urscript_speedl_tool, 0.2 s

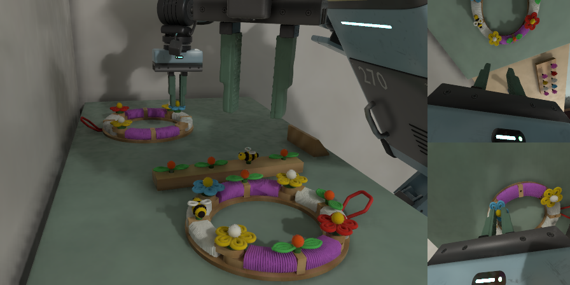R -84 214 904, -1 100 -1, -96 -1 -27, 12. L 41 85 360, -1 100 0, 93 1 -37, 36. Base. Camera 305, 1 33 94, 100 -2 0

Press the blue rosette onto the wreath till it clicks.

speedl(in_tool([-0.036, -0.023, 0.024, -0.02, 0.01, 0.03]), a=5) # right
rq_move(229) # right
speedl(in_tool([0.000, 0.000, 0.000, 0.00, 0.00, 0.00]), a=5) # left
rq_move(171) # left
set_base([0.000, 0.000, 0.00])
